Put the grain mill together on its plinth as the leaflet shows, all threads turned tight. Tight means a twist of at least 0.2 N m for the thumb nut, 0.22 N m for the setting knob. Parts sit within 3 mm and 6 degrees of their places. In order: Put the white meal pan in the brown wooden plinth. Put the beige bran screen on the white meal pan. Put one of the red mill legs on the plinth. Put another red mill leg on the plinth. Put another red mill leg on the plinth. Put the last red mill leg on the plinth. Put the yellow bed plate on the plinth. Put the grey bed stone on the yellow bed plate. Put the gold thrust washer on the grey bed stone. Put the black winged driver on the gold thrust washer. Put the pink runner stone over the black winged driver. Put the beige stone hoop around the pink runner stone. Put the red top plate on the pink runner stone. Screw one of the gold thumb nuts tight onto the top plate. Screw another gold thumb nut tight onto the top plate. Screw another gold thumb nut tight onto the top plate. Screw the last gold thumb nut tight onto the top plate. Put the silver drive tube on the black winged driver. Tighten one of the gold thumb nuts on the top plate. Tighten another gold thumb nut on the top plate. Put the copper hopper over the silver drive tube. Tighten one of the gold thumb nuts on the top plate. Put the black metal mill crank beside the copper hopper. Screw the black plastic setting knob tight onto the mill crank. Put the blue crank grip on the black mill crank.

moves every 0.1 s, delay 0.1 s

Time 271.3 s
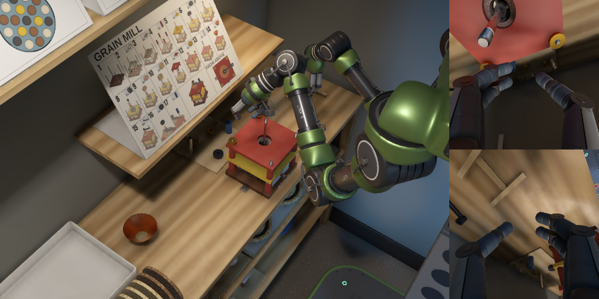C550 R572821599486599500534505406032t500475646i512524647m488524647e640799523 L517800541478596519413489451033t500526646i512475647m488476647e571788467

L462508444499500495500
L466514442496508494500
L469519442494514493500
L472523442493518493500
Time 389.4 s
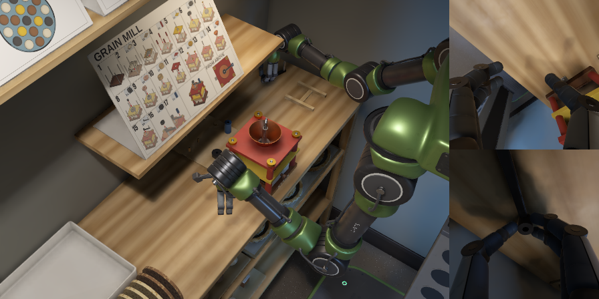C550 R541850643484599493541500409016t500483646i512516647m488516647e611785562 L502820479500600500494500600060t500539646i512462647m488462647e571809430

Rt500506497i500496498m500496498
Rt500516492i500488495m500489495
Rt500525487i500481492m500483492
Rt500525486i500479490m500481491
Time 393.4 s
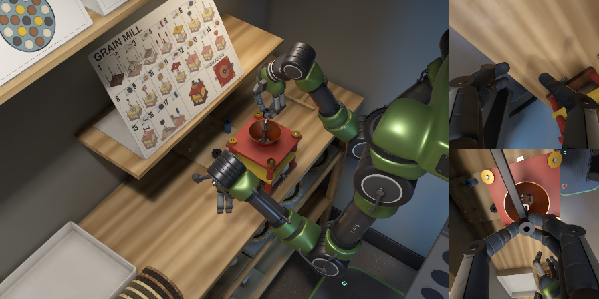C550 R533787534495600498573502431009t500487644i512514646m488513645e604798517 L502820479500600500494500600041t500530645i512472646m488472646e571809430

hold
Rt500521490i500477488
hold
hold
R502499501
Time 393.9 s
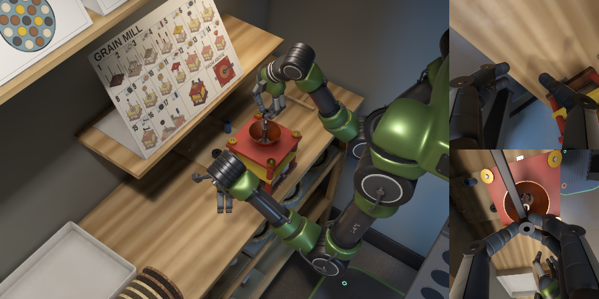C550 R533787534495600497573502431009t500487644i512514646m488513645e604798517 L502820479500600500494500600041t500530645i512472646m488472646e571809430

hold
hold
R502499500501500500500
hold
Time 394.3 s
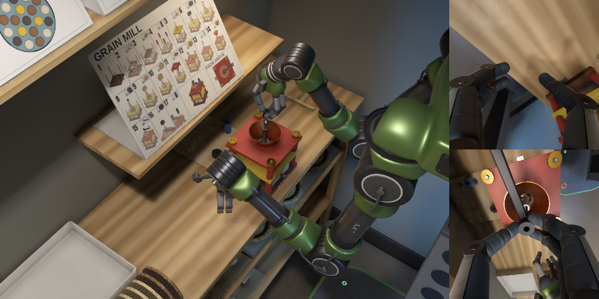C550 R533787534495600497573502431009t500487644i512514646m488513645e604798517 L502820479500600500494500600041t500530645i512472646m488472646e571809430

hold
hold
R501499501498502498500
R501500502495506496500
R501501502495507495500
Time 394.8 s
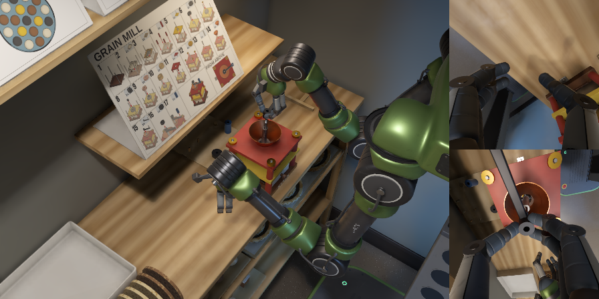C550 R533787534495600498573502431009t500487644i512514646m488513645e604798517 L502820479500600500494500600041t500530645i512472646m488472646e571809430

R501503502
R501505501498503498500
R502506500
R502506499
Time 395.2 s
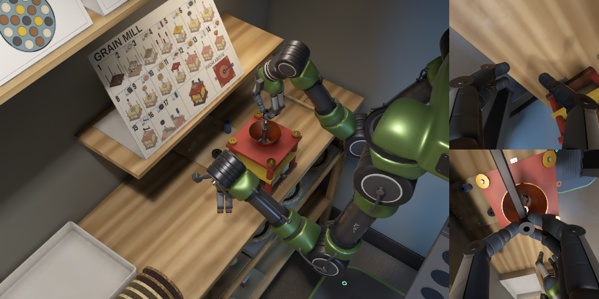C550 R533788535499600493568495427009t500487644i512514646m488513645e602797518 L502821479500600500494500600041t500530645i512472646m488472646e571809430

R502506500
R501506500
R501507500
R501507500
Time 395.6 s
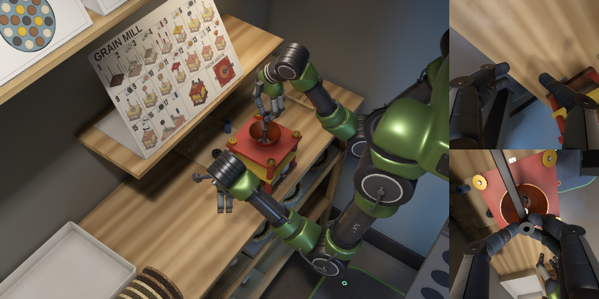C550 R533791535499600492568495426009t500487644i512514646m488513645e604797518 L502820479500600500494500600041t500530645i512472646m488472646e571809430

R501507500
R501506500
R502506500
R502505500
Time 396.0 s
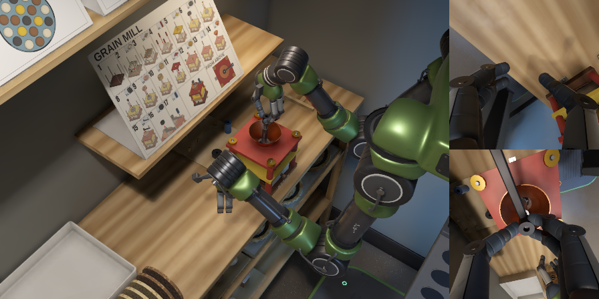C550 R533794535499600492568495426009t500487644i512514646m488513645e606798518 L502820479500600500494500600041t500530645i512472646m488472646e571809430

hold
R501501500
hold
hold
